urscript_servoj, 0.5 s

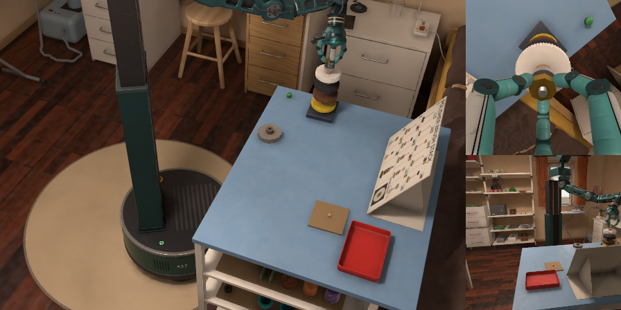R joints -8 60 35 -39 -108 -77, 636 12 253, 0 0 -100, 23 97 0, 30, tips 0 -24 152, 20 12 151, -20 12 151. Torso joints 763. Base. Camera 2 -1736 1545, 10 70 -70, 99 -14 1
servoj([-0.1399, 1.0519, 0.6108, -0.6788, -1.8787, -1.3355])
rq_move(203)
set_thumb([0.000, -0.024, 0.152])
set_index([0.020, 0.012, 0.151])
set_middle([-0.020, 0.012, 0.151])
set_torso([0.763])
set_base([0.000, 0.000, 0.0000])

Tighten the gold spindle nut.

servoj([-0.1340, 1.0870, 0.5391, -0.6561, -1.9000, -1.2441])
rq_move(228)
set_thumb([0.000, -0.009, 0.145])
set_index([0.004, 0.002, 0.143])
set_middle([-0.002, 0.000, 0.141])
set_base([0.000, 0.000, -0.0003])
